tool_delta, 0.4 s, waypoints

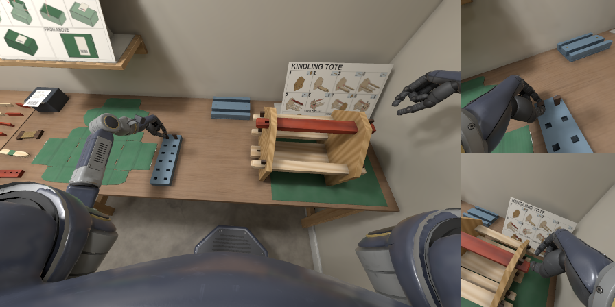R 466 335 341, -34 94 2, 7 0 100, 7, tips 15 31 125, 15 62 125, 6 44 74, -10 40 66, -21 39 59. L -299 610 454, 42 91 -3, -6 -1 -100, 0, tips 15 -37 124, 16 -55 126, 6 -43 71, -10 -40 63, -21 -39 57. Base. Head 4 60. Camera 1534, 0 87 50, 100 0 0

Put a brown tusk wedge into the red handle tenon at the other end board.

R500500500500500500499t500500500i500501500m500500500r500500500l501500499 L508500483t502488496i502512496m500500496r500500496l500500497 B500500500 E499500
